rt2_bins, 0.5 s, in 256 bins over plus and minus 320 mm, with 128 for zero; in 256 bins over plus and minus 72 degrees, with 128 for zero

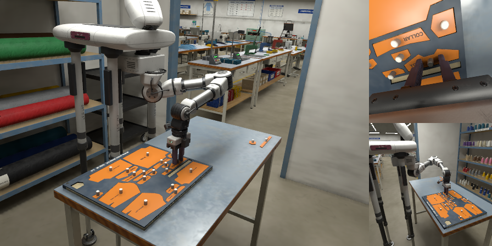R 527 -189 31, 0 -1 -100, 8 100 -1, 34. Base. Camera 1100 -1130 622, -47 81 -35, 85 52 6

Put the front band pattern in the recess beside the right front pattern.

0 131 133 143 128 128 127 177 128 128 128
